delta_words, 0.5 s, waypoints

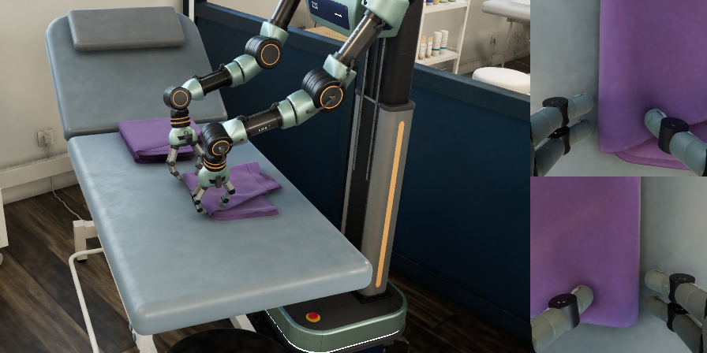R -194 884 1850, 17 96 -20, -90 7 -44, 41, tips 0 -30 146, 12 29 147, -12 29 147. L -105 884 1647, -5 96 27, 91 -7 40, 41, tips 0 30 146, 12 -28 147, -12 -29 147. Base. Camera 913, 2 43 90, 100 -5 0

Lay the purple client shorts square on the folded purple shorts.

R left 1 down 9 open 1t500500500i500500500m500500500 L left 1 down 9 close 1t500500500i500500500m500500500 B500500500
